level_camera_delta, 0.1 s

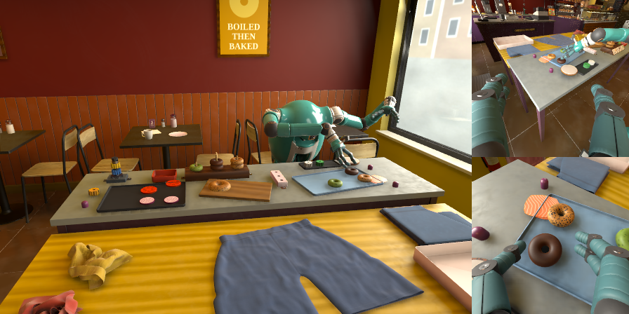R 614 589 1582, 48 67 -57, -71 -10 -70, 77, tips 0 -48 145, 12 46 146, -12 47 147. L 942 425 1954, -47 32 -82, -87 -1 49, 126, tips 0 75 145, 12 -74 147, -12 -74 147. Base. Camera 1514, 0 33 94, 100 0 0

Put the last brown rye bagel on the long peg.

R511508500500499500499t500500500i500500500m500500500 L500500500 B500500500
